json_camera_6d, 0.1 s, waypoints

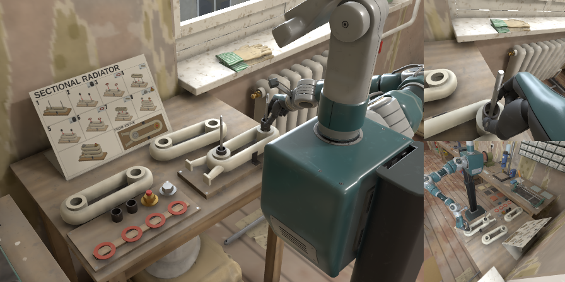R 185 -72 1531, -46 70 54, 4 -59 80, 17, tips 15 23 124, 15 66 125, 7 45 63, -10 43 56, -22 42 51. Base. Camera 941, -1 -81 -59
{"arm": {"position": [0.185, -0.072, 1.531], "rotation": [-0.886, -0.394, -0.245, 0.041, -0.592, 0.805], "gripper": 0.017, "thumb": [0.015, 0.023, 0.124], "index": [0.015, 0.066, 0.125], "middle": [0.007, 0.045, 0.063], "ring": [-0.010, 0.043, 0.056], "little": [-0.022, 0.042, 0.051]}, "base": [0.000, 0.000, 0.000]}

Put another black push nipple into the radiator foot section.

{"arm": {"position": [0.185, -0.071, 1.531], "rotation": [-0.886, -0.394, -0.245, 0.041, -0.592, 0.805], "gripper": 0.002, "thumb": [0.016, 0.038, 0.121], "index": [0.017, 0.052, 0.121], "middle": [0.007, 0.044, 0.063], "ring": [-0.010, 0.044, 0.055], "little": [-0.021, 0.042, 0.051]}, "base": [0.000, 0.000, 0.000]}
